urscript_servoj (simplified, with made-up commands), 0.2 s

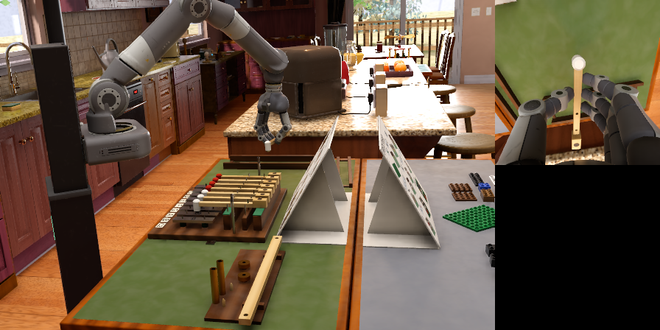R joints 8 42 21 90 -31 61 -132, 650 89 143, -4 4 -100, -69 73 5, 10, tips 0 -17 176, 30 15 178, 0 16 178, -30 17 178. Torso joints 788. Base. Camera -164 -1785 627, 34 90 -27, 93 -37 -6
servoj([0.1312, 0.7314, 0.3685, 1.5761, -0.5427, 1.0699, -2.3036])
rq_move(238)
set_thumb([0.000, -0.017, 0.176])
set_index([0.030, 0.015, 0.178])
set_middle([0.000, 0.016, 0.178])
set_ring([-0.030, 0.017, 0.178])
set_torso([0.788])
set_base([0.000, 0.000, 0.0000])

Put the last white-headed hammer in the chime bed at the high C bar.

servoj([0.2046, 0.6159, 0.3632, 1.7190, -0.4866, 1.0242, -2.2416])
rq_move(255)
set_thumb([0.000, -0.013, 0.174])
set_index([0.030, 0.013, 0.178])
set_middle([0.000, 0.012, 0.177])
set_ring([-0.030, 0.014, 0.177])
set_base([0.000, 0.000, 0.0002])
